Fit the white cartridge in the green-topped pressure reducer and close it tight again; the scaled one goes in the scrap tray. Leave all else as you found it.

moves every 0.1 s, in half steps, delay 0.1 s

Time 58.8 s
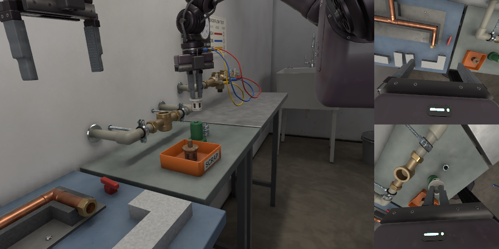C517 R502533436501600500594499533012e565441471 L453505345500600500543500590110e518431305

R418486501500500503500
R434494502
R449498500
R467502502
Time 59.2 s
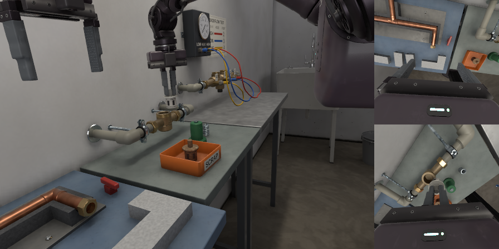C517 R483530436501600500594499533012e554444458 L453505345500600500543500590110e518430305

R484506502
R496508501
R501506501
R503504503
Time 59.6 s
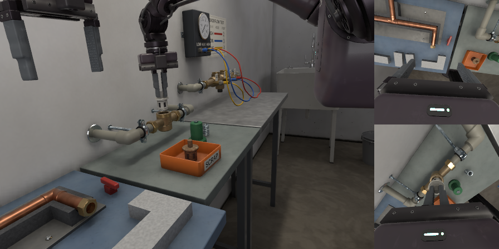C517 R477531435501600500594500533012e551446454 L453505345500600500543500590110e518430305

hold
hold
hold
R506504500
R506510500
